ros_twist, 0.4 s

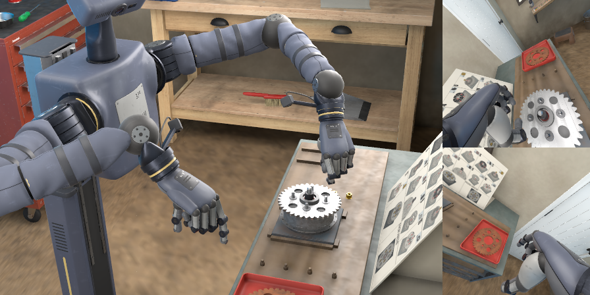R 460 -323 1102, 0 0 -100, 100 0 0, 56, tips 15 -1 125, 15 95 126, 6 44 74, -10 40 65, -22 39 59. L 589 86 1016, 0 0 -100, -48 88 0, 18, tips 17 -24 107, 17 -70 108, 7 -44 74, -10 -40 66, -22 -39 60. Base. Camera 939 -1207 1826, -38 79 -48, 91 42 -4

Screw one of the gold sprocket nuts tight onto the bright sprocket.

right_twist: {linear: {x: 0.000, y: 0.000, z: 0.000}, angular: {x: 0.00, y: 0.00, z: 0.00}}
right_gripper: {position: 0.056}
right_thumb: {thumb_x: 0.000, thumb_y: 0.000, thumb_z: 0.000}
right_index: {index_x: 0.000, index_y: 0.000, index_z: 0.000}
right_middle: {middle_x: 0.000, middle_y: 0.000, middle_z: 0.000}
right_ring: {ring_x: 0.000, ring_y: 0.000, ring_z: 0.000}
right_little: {little_x: 0.000, little_y: 0.000, little_z: 0.000}
left_twist: {linear: {x: 0.000, y: 0.000, z: 0.000}, angular: {x: 0.00, y: 0.00, z: 0.00}}
left_gripper: {position: 0.067}
left_thumb: {thumb_x: 0.002, thumb_y: 0.087, thumb_z: 0.041}
left_index: {index_x: -0.003, index_y: -0.079, index_z: 0.037}
left_middle: {middle_x: 0.000, middle_y: 0.000, middle_z: 0.000}
left_ring: {ring_x: 0.000, ring_y: 0.000, ring_z: 0.000}
left_little: {little_x: 0.000, little_y: 0.000, little_z: 0.000}
cmd_vel: {linear: {x: 0.000, y: 0.000}, angular: {z: 0.000}}
